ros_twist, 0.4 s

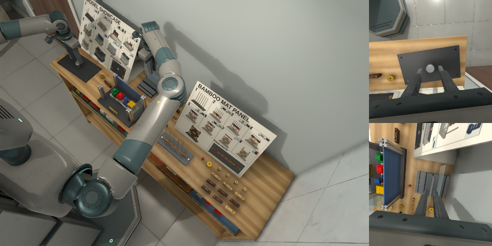R 726 5 139, -1 0 -100, 99 -16 -1, 17. L 607 437 58, -1 0 -100, 10 100 0, 50. Base. Camera 73 -467 1141, 42 15 -89, 50 -86 9

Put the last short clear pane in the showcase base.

right_twist: {linear: {x: 0.001, y: -0.001, z: 0.000}, angular: {x: 0.01, y: 0.01, z: -0.01}}
right_gripper: {position: 0.017}
left_twist: {linear: {x: 0.000, y: 0.000, z: 0.000}, angular: {x: 0.00, y: 0.00, z: 0.00}}
left_gripper: {position: 0.050}
cmd_vel: {linear: {x: 0.000, y: 0.000}, angular: {z: 0.000}}
